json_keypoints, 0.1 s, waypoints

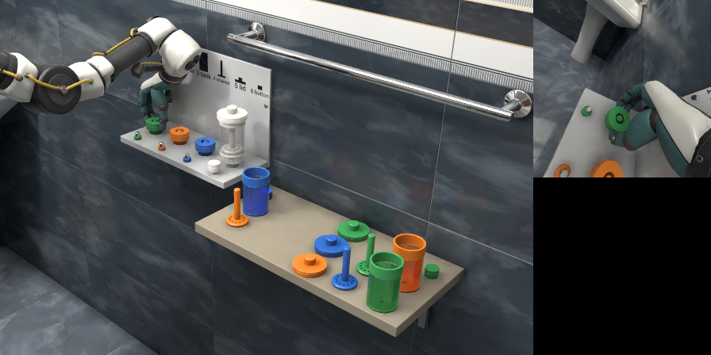R 591 -308 90, 0 0 -100, 42 91 0, 42, tips 15 18 125, 24 74 126, 6 74 125, -9 40 66, -21 39 60. Base. Camera -701 -1249 760, 79 39 -46, 45 -89 2
{"arm": {"points": [590.4, -308.1, 209.7, 577.8, -335.8, 89.6, 603.4, -279.7, 89.8], "thumb": [15.2, 17.5, 124.5], "index": [24.1, 74.4, 125.6], "middle": [6.0, 74.2, 125.3], "ring": [-9.5, 40.2, 65.8], "little": [-21.3, 39.4, 59.7]}, "base": [0.0, 0.0, 0.000]}

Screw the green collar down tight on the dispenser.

{"arm": {"points": [589.8, -307.8, 209.8, 576.8, -326.0, 89.8, 602.8, -289.3, 89.8], "thumb": [15.7, 30.6, 122.1], "index": [23.1, 69.0, 124.1], "middle": [6.0, 69.8, 123.9], "ring": [-9.5, 40.2, 62.8], "little": [-21.3, 39.4, 56.7]}, "base": [-0.1, -0.4, 0.000]}
